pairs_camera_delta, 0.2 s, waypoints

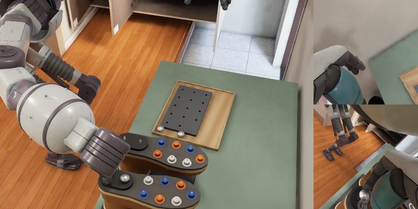R -133 185 1048, 1 73 68, -3 -68 73, 8, tips 21 37 153, 24 77 155, 8 55 91. L 187 -384 1432, 0 73 69, -97 -18 19, 119, tips 22 14 152, 30 -130 154, 6 -130 154. Base. Camera 1052, 0 -73 -69

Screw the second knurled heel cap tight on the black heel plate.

R: position x=+0 y=+0 z=+0 rotation rx=+0.5 ry=+9.1 rz=+8.6 grip=-8 thumb thumb_x=+2 thumb_y=+18 thumb_z=-5 index index_x=+3 index_y=-16 index_z=-5 middle middle_x=+0 middle_y=+0 middle_z=-4 | L: position x=+0 y=+0 z=+0 | base forward=+0 left=+0 turn_left=+0.0
